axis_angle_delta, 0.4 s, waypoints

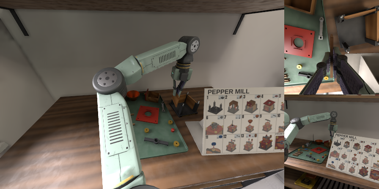R 708 -164 170, -1 1 -100, 6 -100 -1, 5. Base. Camera 244 5 470, 82 5 -57, 6 -100 0

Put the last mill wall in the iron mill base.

position: 4.2 -4.1 0.4; rotation: 0.00 -0.06 1.00 13.2; gripper: 0.0
base: 0.0 0.0 0.0
